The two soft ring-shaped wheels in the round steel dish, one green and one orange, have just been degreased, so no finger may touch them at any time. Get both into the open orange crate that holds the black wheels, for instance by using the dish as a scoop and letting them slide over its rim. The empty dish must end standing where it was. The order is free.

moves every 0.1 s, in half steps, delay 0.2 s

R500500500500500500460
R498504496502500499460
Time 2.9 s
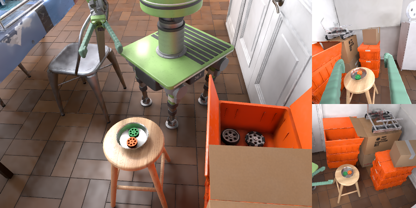C547 R435633457517523404402497482140e408518534

R499512492506500500460
R499526481516498498500
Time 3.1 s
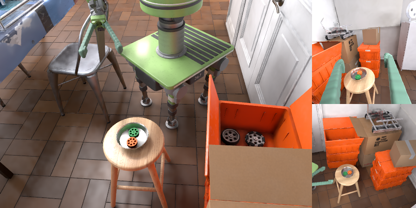C547 R435633457517523404402497482140e408518534

R496540469524496496460
R494552459531496496460
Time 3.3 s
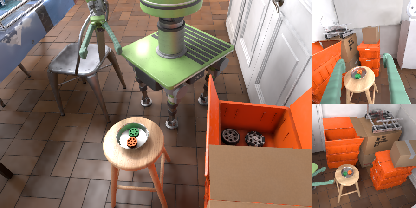C547 R435636455518528406402499481127e409516531

R495558457535496496460
R496562454537498495460
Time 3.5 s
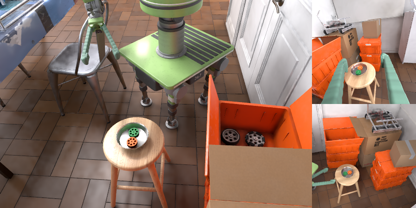C547 R434641451520538410402503479110e411514523

R496562450537500495460
R499566446538500497460
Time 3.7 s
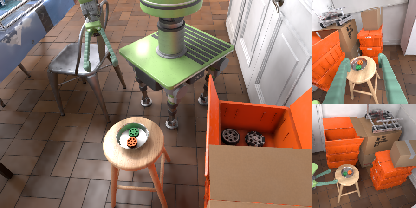C547 R434648446522549416403508479098e414511515

R504570442538500497460
R506574437535502496460
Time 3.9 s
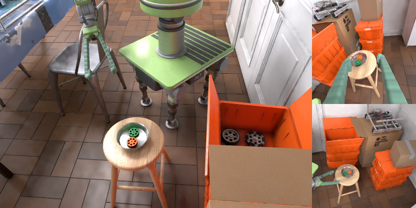C547 R434655440524560424403513480083e419509505

R508576432533506497460
R512576430529508497460
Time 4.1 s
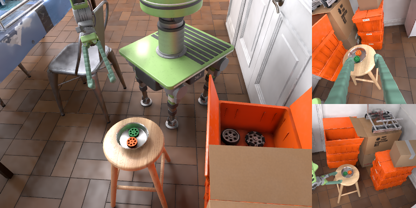C547 R435664433525569432403517482065e424511495

R517574430522508495500
R519574431516508496500
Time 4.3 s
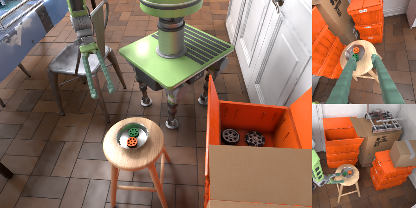C547 R436672425525576440403521486047e431515487

R519574431512508497500
R520568440508506499500
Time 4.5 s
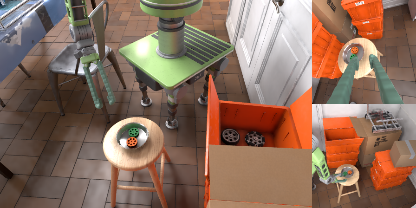C547 R438681417525579445403524490029e436522481

R517558452504506498500
R512542467502504499500
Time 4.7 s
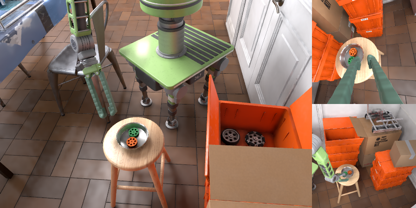C547 R440688410525581447404525493025e441530477

R509528481
R504514490
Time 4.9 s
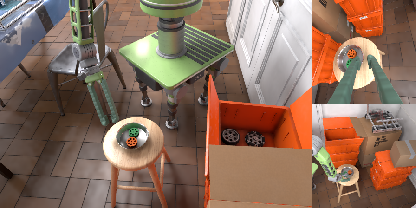C547 R442693406525582448404526494025e444536476

hold
hold
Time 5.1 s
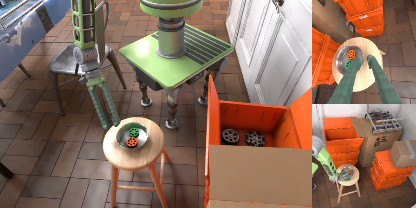C547 R443695405525582448404526494025e445538475

R500502500
R505510496
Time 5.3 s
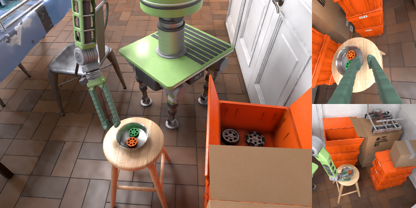C547 R443695405525582448404526495025e445538475

R512520488
R515534479
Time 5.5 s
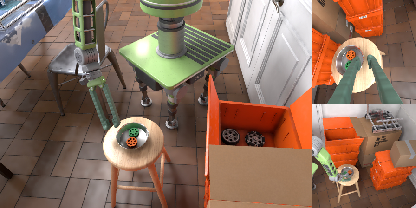C547 R443696404525582448404526495025e446539475

R516544472
R514544472
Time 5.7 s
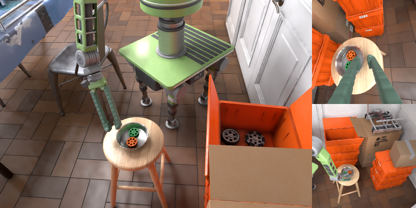C547 R445700402525582448404526495025e448544475

R512536476
R508526482
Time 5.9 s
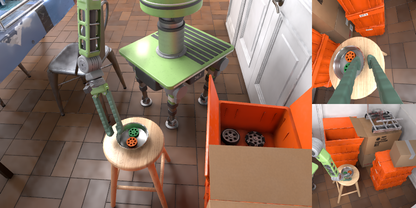C547 R446704400525582448404526494025e450547475

R504518488
hold
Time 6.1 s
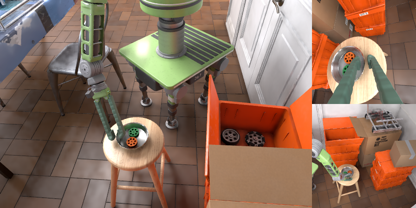C547 R447708397525582448404526494025e453555476

R499502498
hold
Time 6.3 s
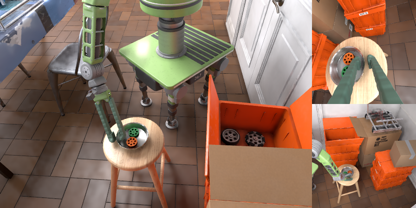C547 R448709396525582448404526495025e454556476

R500502500500500500475
hold
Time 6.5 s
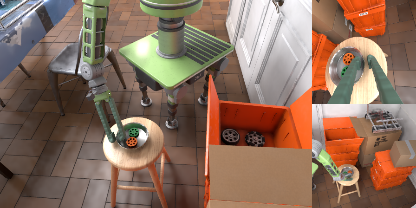C547 R448709396525582448404526495025e454556476

hold
hold
